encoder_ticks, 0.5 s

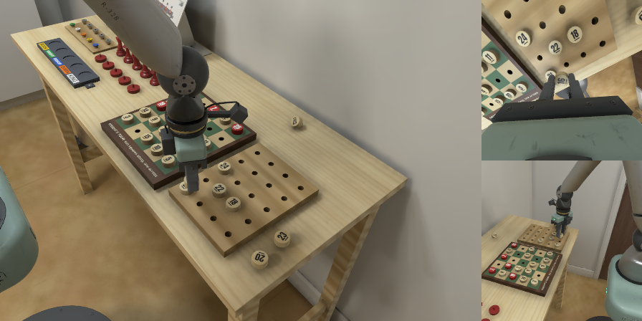R joints 8 21 -15 126 9 34 -3, 413 -144 81, 0 0 -100, -44 -90 0, 27. Torso joints 490. Camera 158 -577 588, 48 56 -68, 78 -63 4
2137,2288,1878,3480,2153,2433,2010,27,490

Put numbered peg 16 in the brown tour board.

1873,2351,1766,3421,2261,2457,2597,0,491
